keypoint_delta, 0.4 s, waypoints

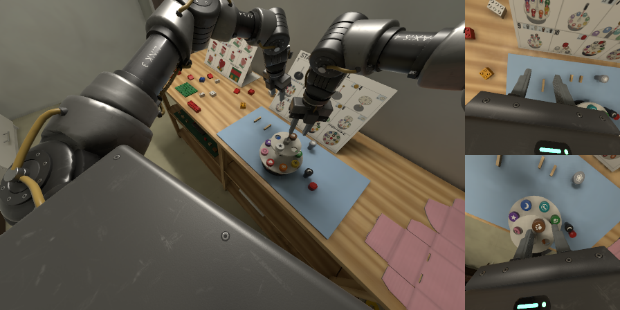R 235 411 380, 0 100 0, 99 0 -15, 37. L 204 428 612, 31 93 22, 57 0 -82, 45. Camera 598, 0 83 56, 100 0 0

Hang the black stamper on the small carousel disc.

R553509434495500488505499511 L501500500
